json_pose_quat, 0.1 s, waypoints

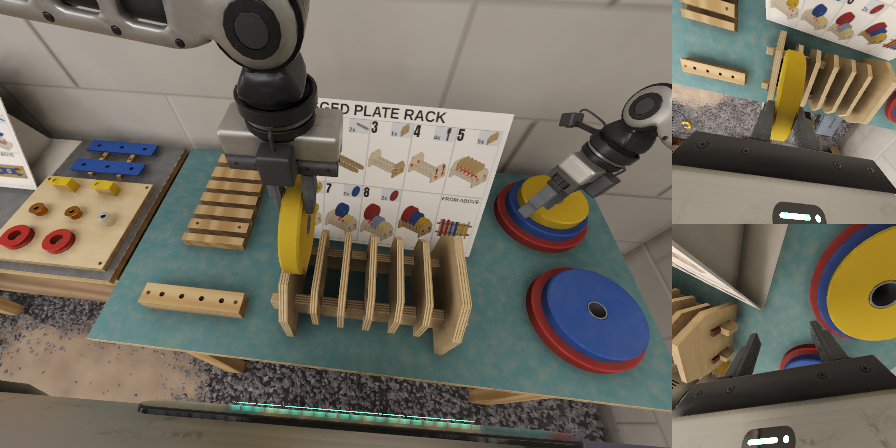R 480 -358 143, -7 27 -96, 50 -82 -27, 70. L 338 72 299, 0 0 -100, -4 -100 0, 26. Base. Head 4 56. Camera 111 5 591, 56 4 -83, 7 -100 0
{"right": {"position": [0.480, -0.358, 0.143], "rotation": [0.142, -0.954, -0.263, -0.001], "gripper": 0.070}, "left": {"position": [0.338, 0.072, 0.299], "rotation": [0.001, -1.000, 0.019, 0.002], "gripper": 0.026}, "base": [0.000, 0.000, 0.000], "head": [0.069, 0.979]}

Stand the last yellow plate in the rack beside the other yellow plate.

{"right": {"position": [0.531, -0.420, 0.113], "rotation": [0.009, -0.937, -0.349, -0.001]}, "left": {"position": [0.338, 0.072, 0.302], "gripper": 0.000}, "head": [0.069, 0.977]}
